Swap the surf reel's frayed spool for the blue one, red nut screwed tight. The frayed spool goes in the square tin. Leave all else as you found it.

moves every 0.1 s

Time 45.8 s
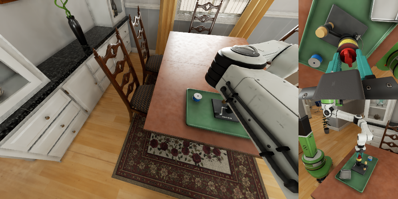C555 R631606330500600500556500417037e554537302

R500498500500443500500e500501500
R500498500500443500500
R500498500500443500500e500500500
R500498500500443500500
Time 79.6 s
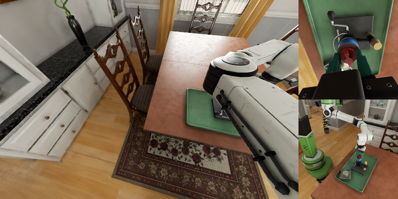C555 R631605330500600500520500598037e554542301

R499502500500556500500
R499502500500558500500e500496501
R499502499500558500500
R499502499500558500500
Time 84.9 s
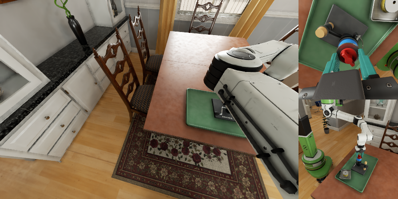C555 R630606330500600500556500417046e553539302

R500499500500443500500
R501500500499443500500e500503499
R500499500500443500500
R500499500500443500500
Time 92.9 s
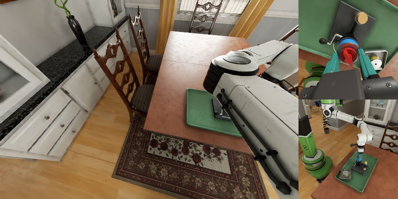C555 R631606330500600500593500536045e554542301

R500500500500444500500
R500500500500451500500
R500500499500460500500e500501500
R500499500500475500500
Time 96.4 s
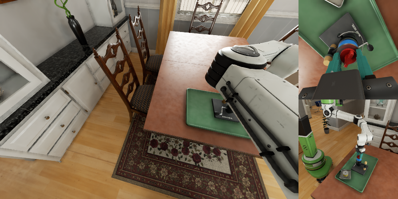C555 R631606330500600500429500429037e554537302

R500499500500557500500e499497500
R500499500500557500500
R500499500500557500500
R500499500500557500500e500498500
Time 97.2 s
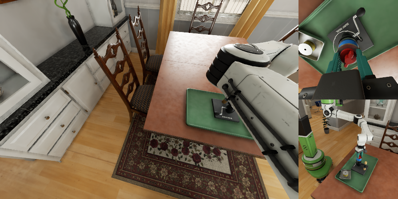C555 R631607330500600500424500565037e554535302

R500499500500510500500
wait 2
R500499500500500500510
R500499500500500500508
hold
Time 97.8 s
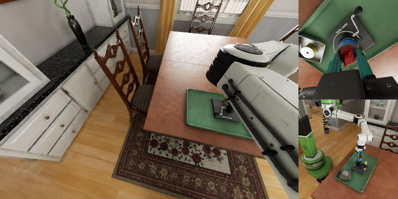C555 R631607330500600500427500568037e554536302

hold
hold
hold
R500500499500495500500
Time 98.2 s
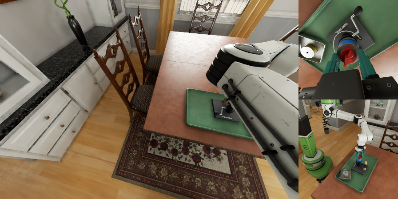C555 R631606330500600500426500568045e554536302

R500500499500482500500
R500500500500467500500
R500500500500454500500e500500500
R500500500500446500500
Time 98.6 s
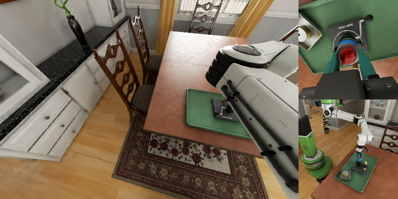C555 R631607330500600500402500521045e554536302

R500499500500444500500
R500500499500443500500e499500500
R500499500500443500500
R500499500500443500500
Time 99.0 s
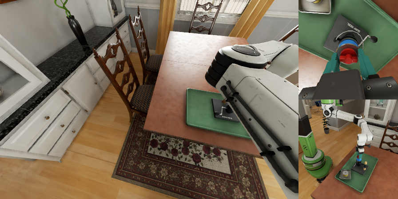C555 R631606330501600500418500443045e554537302

R500500500500443500500e501502500
R500500500500443501500
R500499500500443500500
R500500499500443500500e501502500
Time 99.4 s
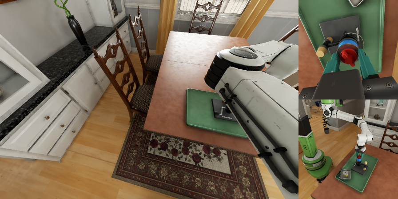C555 R631606330500600500487500401045e554538302

R500499500500443500500
R500499500499443500500
R500500500499443500500e501501500
R500500499500443500500
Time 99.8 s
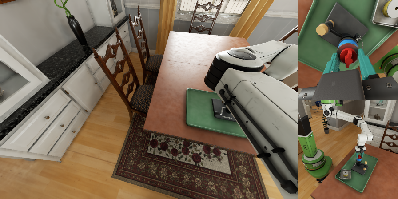C555 R631606330500600500564500423045e554539302

R500499499500444500500
R499500500500443500500
R500500500500443500500e499503499
R500500500500443500500
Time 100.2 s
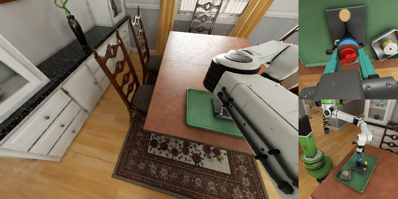C555 R631606330500600500599500485045e553541302

R500499500500443500500e501502500
R500500500500443500500
R500499499500443500500e501502500
R500500499500447500500
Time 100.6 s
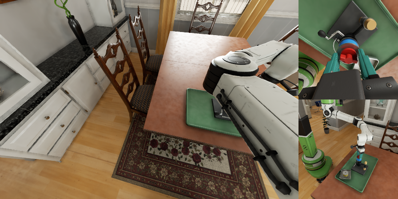C555 R631606330500600500571500570045e553542301

R500500500500455500500
R500500500500467500500
R500499500500482500500
hold
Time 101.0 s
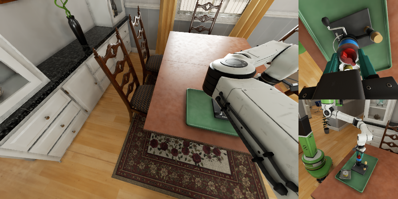C555 R631606330500600500539500592045e554544301

hold
R500500500500501500482
hold
hold
hold
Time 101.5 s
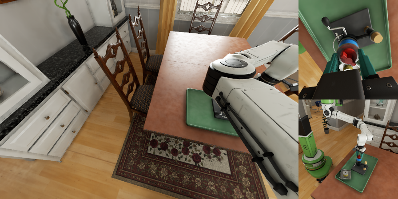C555 R631607330500600500539500592045e554544301

hold
hold
hold
R500499499500511500500e500496501
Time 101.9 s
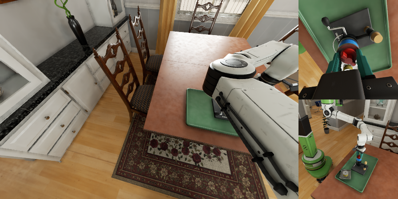C555 R631607330500600500539500592037e554544301

R500499499500526500500
R500499499500541500500
R500499499500551500500e500495501
R500499499500556500500
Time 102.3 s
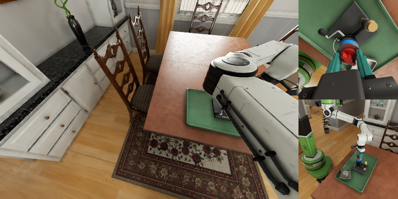C555 R631607330500600500580500560037e554542301

R500499499500557500500e500494501
R500499499500557500500
R500499499500557500500
R500499499500557500500e500496501
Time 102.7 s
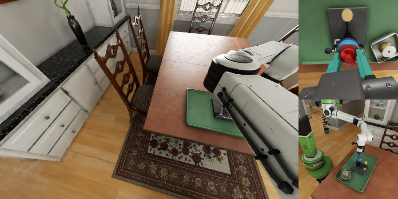C555 R631607330500600500598500482037e554541301

R500499499500558500500
R500499499500558500500e500495501
R500499499500557500500
R500499499500557500500e501495501
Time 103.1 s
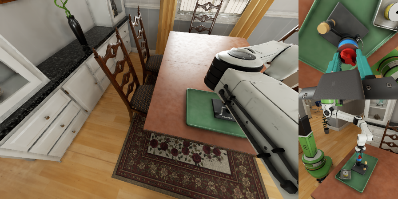C555 R631607330500600500553500415037e554539302

R500499499500557500500
R500499499500557500500
R500499500500557500500e499498500
R500499500500557500500
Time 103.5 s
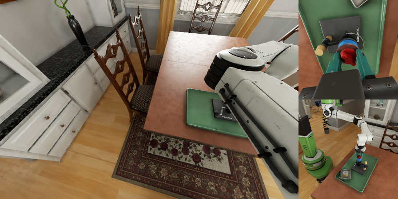C555 R631607330500600500473500404037e554538302

R500499500500557500500e499496500
R500499500500557500500
R500499500500557500500e499496500
R500499500500557500500
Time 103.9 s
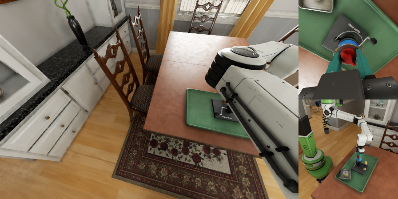C555 R631607330500600500411500454037e554537302

R500499500500557500500e499497500
R500499500500557500500
R500499500500556500500e499497500
R500499500500550500500
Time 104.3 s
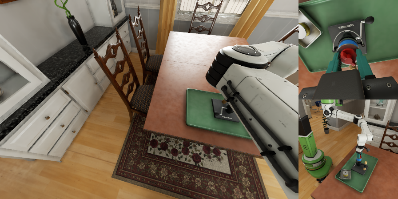C555 R631607330500600500406500534037e554536302

R500499500500541500500
R500499500500525500500
R500499500500510500500
hold
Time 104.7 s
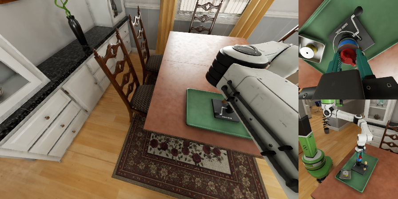C555 R631607330500600500427500568037e554536302

hold
R500499500500500500510
R500499500500500500508
hold
hold
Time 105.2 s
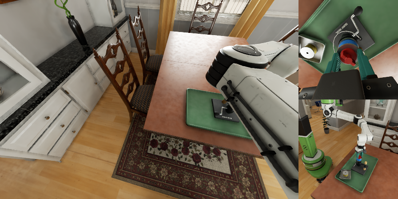C555 R631607330500600500427500568045e554537302

hold
R500500499
R500500499500495500500
R500500500500482500500e499498500
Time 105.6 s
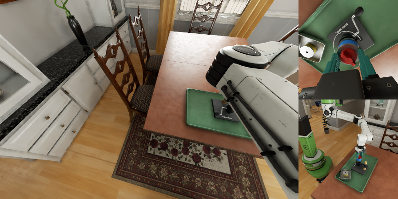C555 R631607330500600500425500566045e554537302

R500500500500467500500
R500500500500454500500e499499500
R500500499500446500500
R500499500500444500500
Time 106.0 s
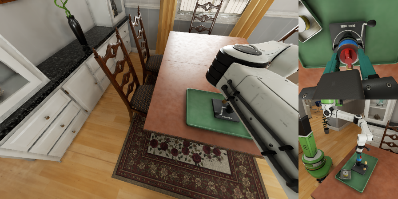C555 R631607330500600500401500511045e554536302

R500499499500443500500e500501500
R500500500500443500500
R500500500500443500500
R500500500500443500500e500501500
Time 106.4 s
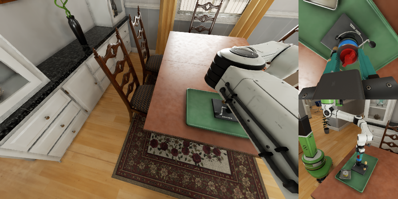C555 R631607330500600500424500435045e554538302

R500499500500443500500
R500499500500443500500
R500500500499443500500e502502500
R500499500499443500500
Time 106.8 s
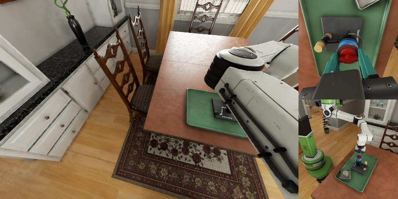C555 R631607330500600500508500400045e554538302

R500499500500443501500
R500500499500443501500e499502499
R500500499500443500500
R500500500500443500500e500501500
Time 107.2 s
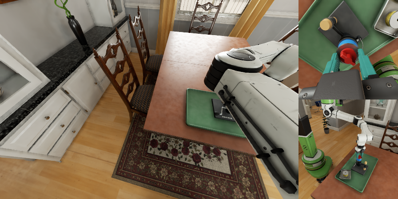C555 R631607330500600500579500438045e554539302

R500500500500443500500
R500499500500444500500
R500499500500444500500e499503499
R500500500500443500500
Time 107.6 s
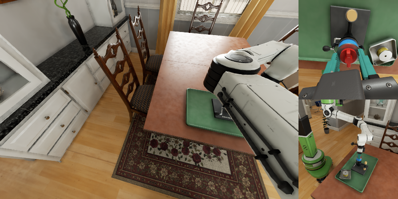C555 R631607330500600500599500515045e554541302

R500500499500443500500e499504499
R500500499500443500500
R500499500500446500500e501502500
R500500500500454500500
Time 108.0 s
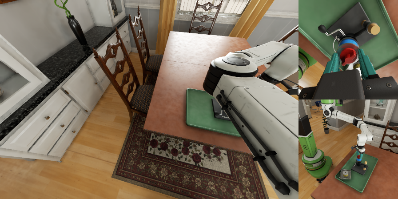C555 R631607330500600500558500581045e554543301

R500499500500467500500
R500500500500483500500
R500500500
hold
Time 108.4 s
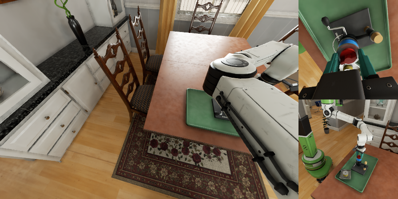C555 R631607330500600500539500592045e554543301

hold
R500499500500500500482
hold
hold
hold
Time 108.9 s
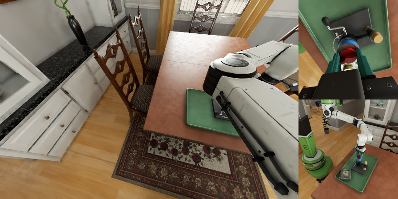C555 R631607330500600500539500592037e554543301

hold
hold
R500500500500507500500
R500500500500525500500e500496501
R500500500500542500500
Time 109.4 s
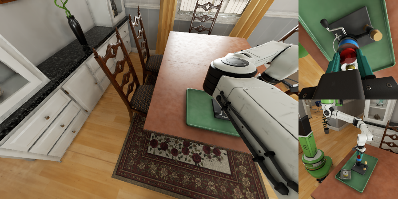C555 R631607330500600500552500585037e554543301

R500500500500552500500
R500500500500556500500e501495501
R500500500500557500500
R500500500500557500500
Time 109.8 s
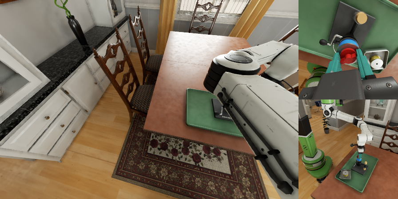C555 R631607330500600500597500523037e554541302

R500500500500557500500e501496501
R500500500500557500500
R500500500500557500500e501495501
R500500500500557500500
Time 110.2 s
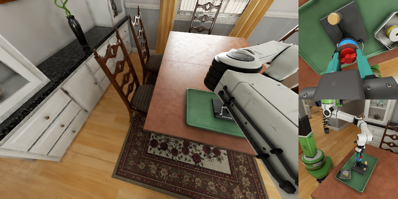C555 R631607330500600500588500453037e554539302

R500500500500557500500
R500500500500557500500e501496501
R500500500500557500500
R500500500500556500500
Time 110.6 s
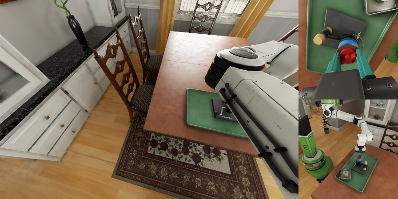C555 R631607330500600500515500401037e554538302

R500500500500557500500e499498500
R500500499500557500500
R500500499500557500500e502497501
R500500499500557500500
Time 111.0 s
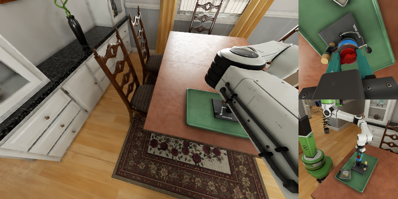C555 R631607330500600500438500422037e554537302

R500500499500557500500e502496501
R500500499500556500500
R500500499500552500500
R500500499500544500500e502498501
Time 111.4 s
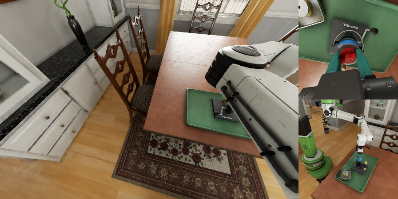C555 R631607330500600500401500490037e554537302

R500500499500531500500
R500500499500521500500
R500500499500516500500
R500500499500515500500
